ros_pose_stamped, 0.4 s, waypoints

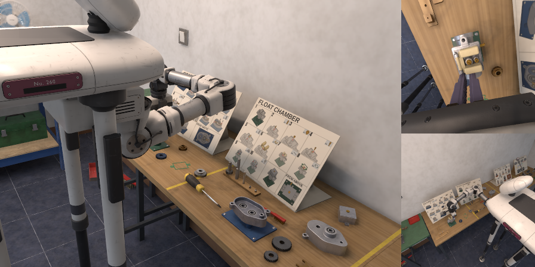R 557 371 129, 0 0 -100, 100 -1 0, 7. Base. Camera -163 -848 753, 56 71 -43, 80 -60 6
pose: {position: {x: 0.5575, y: 0.3712, z: 0.1289}, orientation: {x: 0.709, y: 0.705, z: 0.000, w: 0.002}}
gripper: {position: 0.0074}
base: {forward: 0.0000, left: 0.0000, turn_left: 0.000}

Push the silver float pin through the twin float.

pose: {position: {x: 0.5573, y: 0.3370, z: 0.1576}, orientation: {x: 0.645, y: 0.764, z: -0.001, w: 0.004}}
gripper: {position: 0.0474}
base: {forward: 0.0000, left: -0.0001, turn_left: 0.000}
